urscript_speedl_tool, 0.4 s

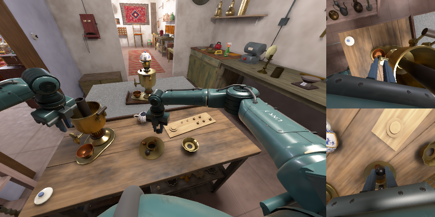R -27 463 398, 0 100 0, 96 0 -29, 25. L -396 332 303, -24 97 6, 21 0 98, 15. Base. Head -14 38. Camera 551, 0 62 79, 100 0 0

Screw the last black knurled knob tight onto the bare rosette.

speedl(in_tool([-0.032, -0.031, 0.032, -0.01, 0.00, -0.90]), a=5) # right
rq_move(255) # right
speedl(in_tool([0.000, 0.000, 0.000, 0.00, 0.00, 0.00]), a=5) # left
rq_move(221) # left
set_base([0.000, 0.000, 0.000])
set_head([0.00, 0.00])
